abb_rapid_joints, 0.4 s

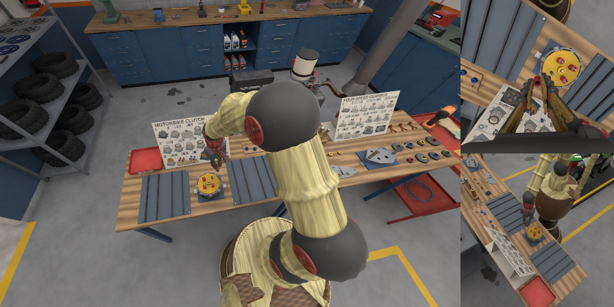R joints -19 4 37 102 -1 37 -12, 488 156 162, 1 -1 -100, -52 86 -1, 16. Torso joints 321. Base. Camera 46 179 926, 55 -11 -83, -20 -98 0
MoveAbsJ [-19.0,3.5,37.1,101.7,-0.9,36.9,-11.5], vmax, fine, tool0;
g_MoveTo 16.1;
Set_torso [321.3];
Set_base [0.0,0.0,0.0];

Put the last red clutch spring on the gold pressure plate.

MoveAbsJ [-24.1,4.1,38.2,102.3,0.2,34.9,-8.3], vmax, fine, tool0;
g_MoveTo 8.5;
